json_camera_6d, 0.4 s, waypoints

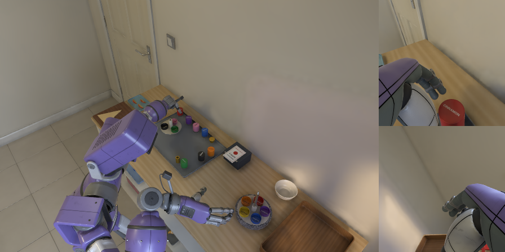R 88 242 911, 67 -6 74, 67 48 -57, 96, tips 15 -12 123, 21 106 124, 4 106 125, -13 107 122. L -77 -119 1936, 41 51 76, 43 62 -65, 60, tips 15 -9 124, 23 -84 125, 6 -84 125, -10 -40 66. Base. Camera 1324, -2 -72 -69
{"right": {"position": [0.088, 0.242, 0.911], "rotation": [0.322, -0.877, -0.357, 0.670, 0.477, -0.568], "gripper": 0.096, "thumb": [0.015, -0.012, 0.123], "index": [0.021, 0.106, 0.124], "middle": [0.004, 0.106, 0.125], "ring": [-0.013, 0.107, 0.122]}, "left": {"position": [-0.077, -0.119, 1.936], "rotation": [0.801, -0.597, -0.036, 0.433, 0.620, -0.654], "gripper": 0.060, "thumb": [0.015, -0.009, 0.124], "index": [0.023, -0.084, 0.125], "middle": [0.006, -0.084, 0.125], "ring": [-0.010, -0.040, 0.066]}, "base": [0.000, 0.000, 0.000]}

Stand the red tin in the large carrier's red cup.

{"right": {"position": [0.088, 0.242, 0.910], "rotation": [0.321, -0.877, -0.357, 0.670, 0.477, -0.568], "gripper": 0.096, "thumb": [0.015, -0.012, 0.123], "index": [0.021, 0.106, 0.124], "middle": [0.004, 0.106, 0.125], "ring": [-0.013, 0.107, 0.122]}, "left": {"position": [-0.068, -0.107, 1.953], "rotation": [0.800, -0.598, -0.036, 0.434, 0.620, -0.653], "gripper": 0.046, "thumb": [0.015, -0.015, 0.124], "index": [0.023, -0.075, 0.125], "middle": [0.007, -0.076, 0.125], "ring": [-0.010, -0.040, 0.066]}, "base": [0.000, 0.000, 0.000]}
